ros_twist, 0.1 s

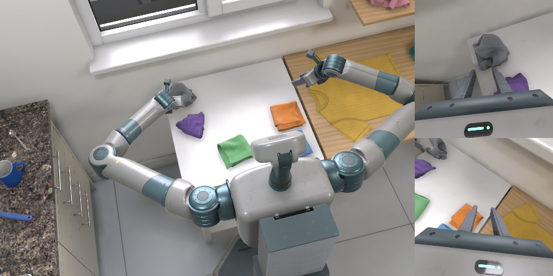R 612 -273 970, 50 29 -82, 50 -87 0, 40. L 720 275 855, 52 -9 -85, -17 -99 0, 50. Base. Camera -530 254 2536, 52 -5 -85, -22 -97 -8

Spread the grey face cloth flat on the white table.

right_twist: {linear: {x: 0.000, y: 0.000, z: 0.000}, angular: {x: 0.00, y: 0.00, z: 0.00}}
right_gripper: {position: 0.040}
left_twist: {linear: {x: 0.000, y: 0.000, z: 0.000}, angular: {x: 0.00, y: 0.00, z: 0.00}}
left_gripper: {position: 0.050}
cmd_vel: {linear: {x: 0.000, y: 0.000}, angular: {z: 0.00}}
